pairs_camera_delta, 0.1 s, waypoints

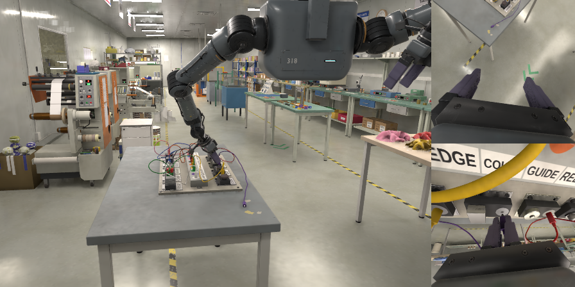R 7 90 1735, 47 75 45, -48 -22 85, 13. L 530 -177 943, -31 74 59, 79 -15 60, 94. Base. Camera 1408, 1 -97 -24

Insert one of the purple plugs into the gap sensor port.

R: position x=-2 y=+9 z=+1 rotation rx=+0.1 ry=-0.3 rz=+1.0 grip=-13 | L: position x=+0 y=+0 z=+0 rotation rx=+0.0 ry=+0.1 rz=-0.1 | base forward=+0 left=+0 turn_left=+0.0
